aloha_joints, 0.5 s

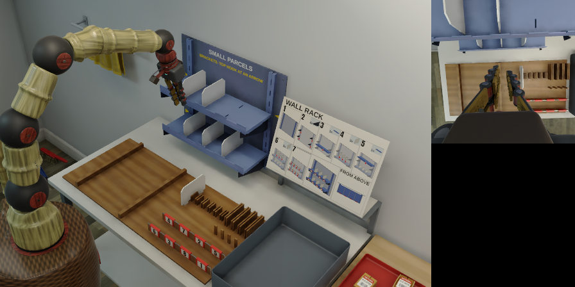R joints -24 6 25 78 0 55 -1, 635 268 417, 25 12 -96, 42 -91 0, 14. Torso joints 259. Camera 93 -1260 1425, 33 73 -60, 91 -41 1
[-0.412, 0.108, 0.433, 1.364, 0.008, 0.954, -0.019, 0.11, 0.259]

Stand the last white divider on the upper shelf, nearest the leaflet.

[-0.324, 0.049, 0.564, 1.537, 0.045, 0.723, -0.135, 0.11, 0.259]
